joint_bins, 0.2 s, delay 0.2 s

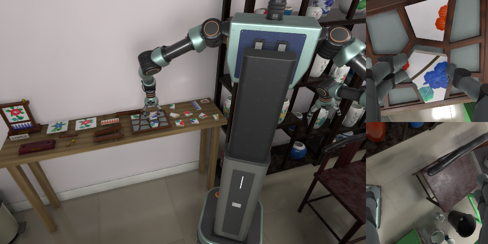R joints -52 52 140 0 -71 127, 274 -381 208, 40 -28 -87, 9 -94 34, 126, tips 0 -75 146, 12 74 147, -12 74 147. L joints -37 61 73 75 -47 87, 200 625 53, 0 0 -100, 30 -95 0, 50, tips 0 34 145, 12 -33 147, -12 -33 147. Torso joints 902. Base. Camera -965 67 946, 77 23 -60, 28 -96 0

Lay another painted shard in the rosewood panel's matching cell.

128 128 128 128 128 128 255 128 128 128 128 128 128 128 128 128 138 119 120 119 125 125 71 128 128 128 128 128 128 128 128 128 128 128 128 128
